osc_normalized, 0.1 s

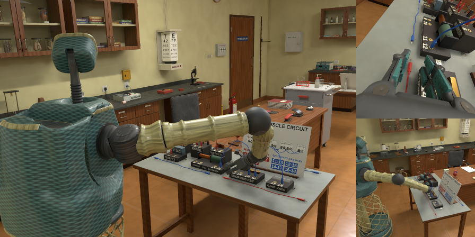R 770 -429 70, 26 77 -58, 95 -32 0, 36. Base. Camera -906 -936 817, 87 43 -24, 44 -90 -4

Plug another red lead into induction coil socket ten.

[0.005, 0.011, -0.022, 0.000, 0.000, 0.000, 0.36, 0.000, 0.000, 0.000]
